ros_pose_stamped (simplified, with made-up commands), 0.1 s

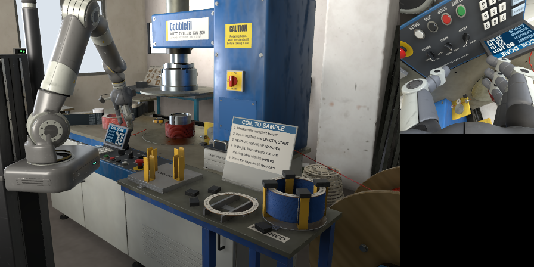R 139 531 163, 8 26 -96, -48 86 19, 80, tips 0 -52 176, 30 50 178, 0 51 178, -30 50 178. Base. Camera 712 -1057 496, -14 96 -23, 99 14 -1
pose: {position: {x: 0.1394, y: 0.5310, z: 0.1626}, orientation: {x: -0.240, y: 0.961, z: 0.117, w: 0.070}}
gripper: {position: 0.0800}
thumb: {thumb_x: 0.0000, thumb_y: -0.0525, thumb_z: 0.1757}
index: {index_x: 0.0303, index_y: 0.0501, index_z: 0.1781}
middle: {middle_x: 0.0000, middle_y: 0.0508, middle_z: 0.1779}
ring: {ring_x: -0.0303, ring_y: 0.0501, ring_z: 0.1781}
base: {forward: 0.0000, left: 0.0000, turn_left: 0.000}

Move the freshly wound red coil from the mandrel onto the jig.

pose: {position: {x: 0.1381, y: 0.5363, z: 0.1595}, orientation: {x: -0.256, y: 0.956, z: 0.127, w: 0.070}}
gripper: {position: 0.0797}
thumb: {thumb_x: 0.0000, thumb_y: -0.0529, thumb_z: 0.1761}
index: {index_x: 0.0303, index_y: 0.0505, index_z: 0.1779}
middle: {middle_x: 0.0000, middle_y: 0.0507, middle_z: 0.1779}
ring: {ring_x: -0.0303, ring_y: 0.0505, ring_z: 0.1779}
